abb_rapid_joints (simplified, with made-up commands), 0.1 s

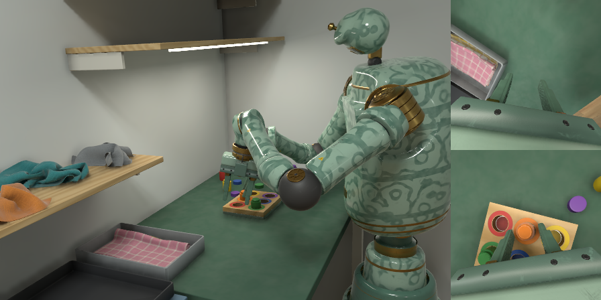R joints 31 26 -36 119 64 -122 80, 475 -159 55, 41 6 -91, 12 -99 -1, 48. L joints 65 36 -57 117 110 -136 26, 470 164 151, 21 0 -98, -98 0 -21, 51. Torso joints 311. Base. Camera 331 1336 579, 13 -96 -24, -99 -12 -5
T_ROB_R: MoveAbsJ [30.5,25.6,-36.2,118.7,63.8,-121.8,79.9], v10, fine, tool0;
T_ROB_R: g_MoveTo 47.6;
T_ROB_L: MoveAbsJ [65.0,36.3,-56.6,116.5,110.0,-136.2,25.9], v10, fine, tool0;
T_ROB_L: g_MoveTo 50.5;
Set_torso [310.8];
Set_base [0.0,0.0,0.0];

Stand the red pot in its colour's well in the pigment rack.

T_ROB_R: MoveAbsJ [32.4,26.1,-34.5,120.4,69.4,-127.1,82.7], v100, fine, tool0;
Set_base [0.0,-0.2,0.0];
